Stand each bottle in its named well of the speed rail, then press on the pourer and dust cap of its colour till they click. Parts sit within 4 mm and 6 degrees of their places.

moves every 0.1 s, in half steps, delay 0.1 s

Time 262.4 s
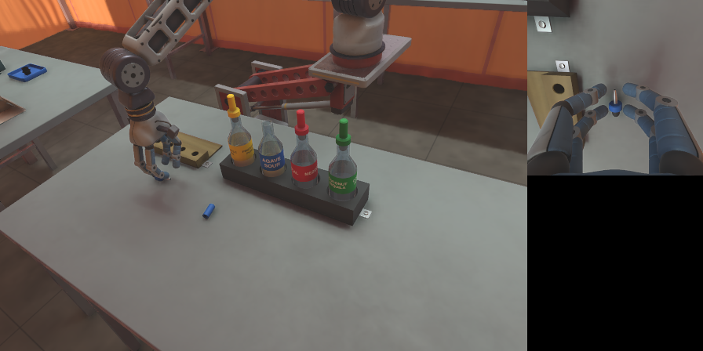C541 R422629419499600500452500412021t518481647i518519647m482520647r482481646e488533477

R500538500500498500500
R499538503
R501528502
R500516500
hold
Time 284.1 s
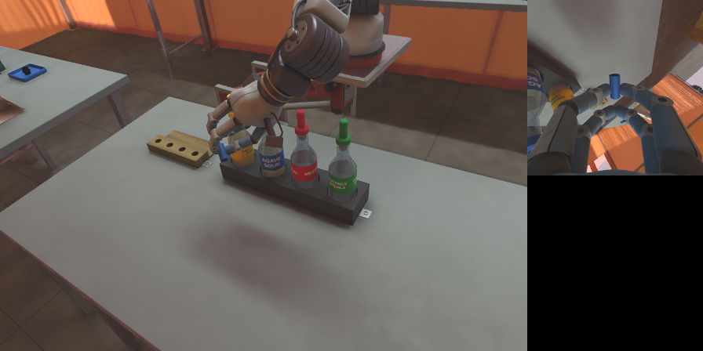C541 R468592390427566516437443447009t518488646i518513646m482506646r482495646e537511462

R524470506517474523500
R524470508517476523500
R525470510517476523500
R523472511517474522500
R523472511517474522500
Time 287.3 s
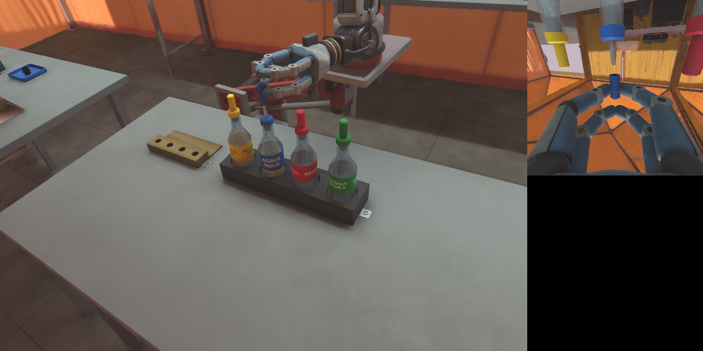C541 R490577411421495439561500421009t518488646i518513646m482506646r482495646e547492482

R498520501499500503500
R500520500
R500520500
R500522500
R500524500
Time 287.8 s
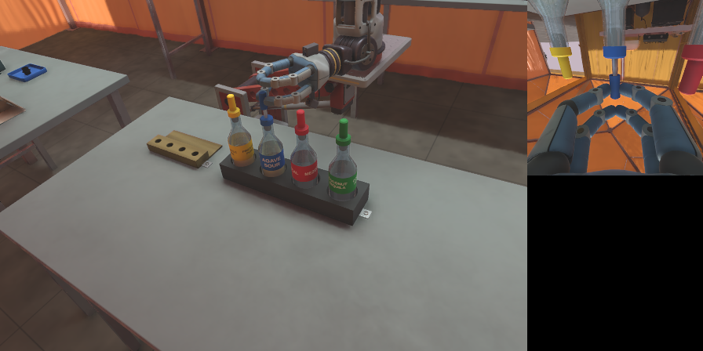C541 R490581411421494439561500421009t518488646i518513646m482506646r482495646e546495477

R500520500
R499516498
hold
R500502500
hold
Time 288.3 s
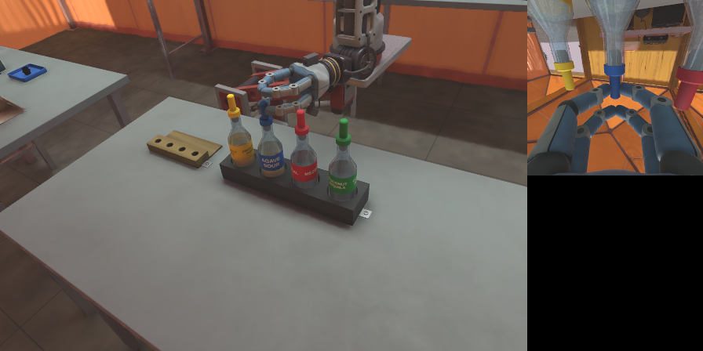C541 R490586411421494439561500421009t518488646i518513646m482506646r482495646e545499473

hold
Rt500510495i500486494m500487493r500513493
Rt500503498i500495498m500495498r500505498
Rt500499500i500501500m500501500r500499500
hold
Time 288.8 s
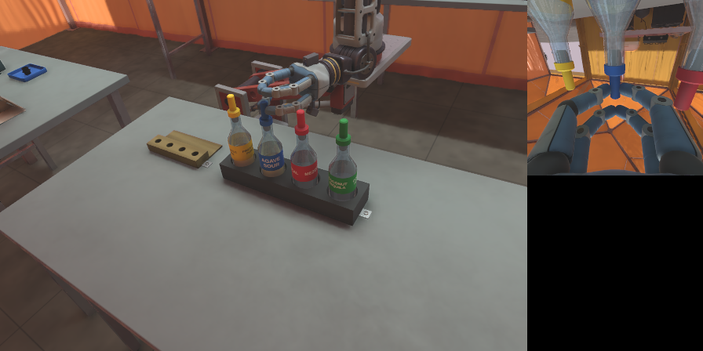C541 R490586411421494439561500421009t518488646i518513646m482506646r482495646e545499473

Ri500501500m500501500r500499500
Rt500499500
Rt500497500i500502500m500502500r500498500
Rt500492500i500507500m500508500r500492500
Rm500511500r500488500
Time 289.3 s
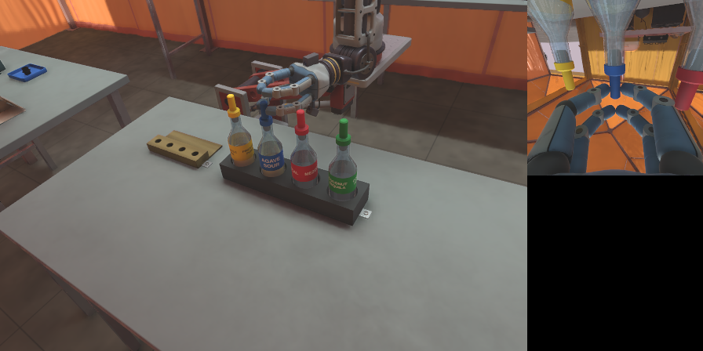C541 R490586411421494439561500421014t518485646i518516647m482508646r482492646e545499473

Rt500496500i500504500m500510500
hold
Rt500501500i500499500
R500498500
R499488498502500495500
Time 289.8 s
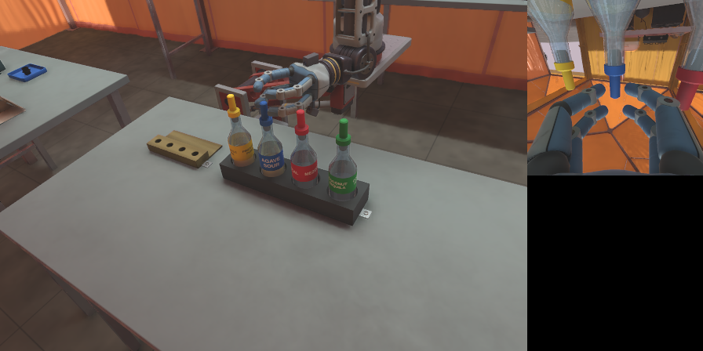C541 R490586411421494439561500421026t518479647i518521647m482519646r482481646e545499473

R499474498505500492500
R497466499506500493500
R497468499503500497500
R492476507
R489486515
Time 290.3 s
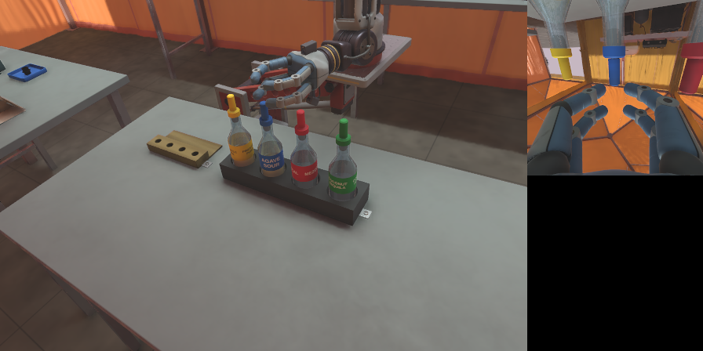C541 R489580411421499439561500421025t518480646i518521647m482520646r482481646e546492481

R485496516
R489502515
R491506510
R497508503
R500512500
